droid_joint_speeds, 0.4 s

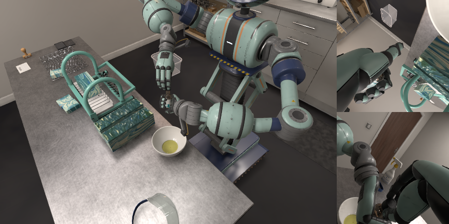R joints 129 32 -115 120 -127 32 -102, 519 34 258, 30 30 -91, 67 61 42, 16, tips 15 28 125, 21 60 126, 4 57 126, -12 52 122. L joints 80 43 -82 97 -38 41 9, 579 6 179, 59 -80 -8, 76 52 39, 0, tips 68 -94 80, 22 -33 68, 5 -32 66, -12 -30 61. Torso joints 400. Camera 868 562 775, -37 -58 -73, -79 60 -7

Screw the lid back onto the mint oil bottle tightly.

[-0.04, 0.00, 0.01, 0.00, -0.05, 0.01, 0.02, 0.99, 0.000, 0.000, 0.000, 0.000, 0.000, 0.000, 0.000, 0.000, 0.000, 0.000, 0.000, 0.000, 0.00, 0.00, 0.00, 0.00, 0.00, 0.00, 0.00, 1.00, 0.000, 0.000, 0.000, 0.000, 0.000, 0.000, 0.000, 0.000, 0.000, 0.000, 0.000, 0.000, 0.000]
